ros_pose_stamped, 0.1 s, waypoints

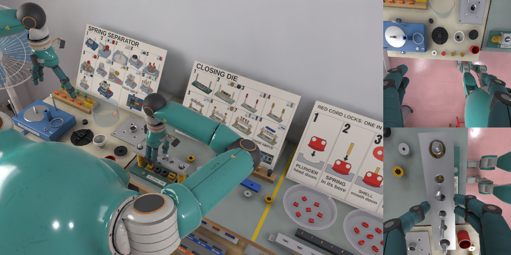R 376 -17 912, -1 -1 -100, -100 0 1, 38, tips 0 -37 145, 12 18 147, -12 18 146. L 309 320 1128, 0 0 -100, 0 -100 0, 126, tips 0 75 145, 12 -74 147, -12 -74 147. Base. Camera -233 -458 1794, 63 33 -70, 49 -87 3
right_pose: {position: {x: 0.3764, y: -0.0172, z: 0.9121}, orientation: {x: 0.706, y: -0.708, z: 0.002, w: 0.007}}
right_gripper: {position: 0.0379}
right_thumb: {thumb_x: 0.0000, thumb_y: -0.0369, thumb_z: 0.1453}
right_index: {index_x: 0.0115, index_y: 0.0182, index_z: 0.1466}
right_middle: {middle_x: -0.0115, middle_y: 0.0181, middle_z: 0.1464}
left_pose: {position: {x: 0.3092, y: 0.3204, z: 1.1279}, orientation: {x: 1.000, y: 0.000, z: 0.002, w: 0.001}}
left_gripper: {position: 0.1261}
left_thumb: {thumb_x: 0.0000, thumb_y: 0.0751, thumb_z: 0.1454}
left_index: {index_x: 0.0115, index_y: -0.0740, index_z: 0.1466}
left_middle: {middle_x: -0.0115, middle_y: -0.0740, middle_z: 0.1466}
base: {forward: 0.0000, left: 0.0000, turn_left: 0.000}

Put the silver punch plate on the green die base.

right_pose: {position: {x: 0.3756, y: -0.0169, z: 0.9020}, orientation: {x: 0.707, y: -0.708, z: 0.002, w: 0.006}}
right_gripper: {position: 0.0230}
right_thumb: {thumb_x: 0.0000, thumb_y: -0.0116, thumb_z: 0.1392}
right_index: {index_x: 0.0115, index_y: -0.0009, index_z: 0.1394}
right_middle: {middle_x: -0.0115, middle_y: 0.0001, middle_z: 0.1394}
left_pose: {position: {x: 0.3091, y: 0.3205, z: 1.1279}, orientation: {x: 1.000, y: 0.000, z: 0.010, w: -0.002}}
base: {forward: -0.0003, left: -0.0006, turn_left: 0.000}
